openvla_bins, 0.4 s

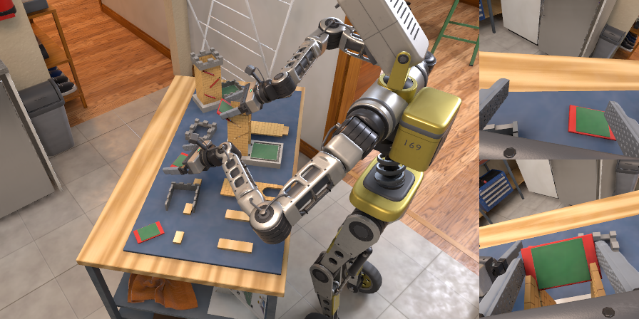R -42 -172 1326, -85 27 46, 17 -68 71, 81. L -202 -2 1302, -82 6 58, 42 -62 66, 110. Base. Camera 1001, 0 -72 -69

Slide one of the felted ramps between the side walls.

142 137 133 128 128 128 165 128 128 128 128 128 128 255 128 128 128
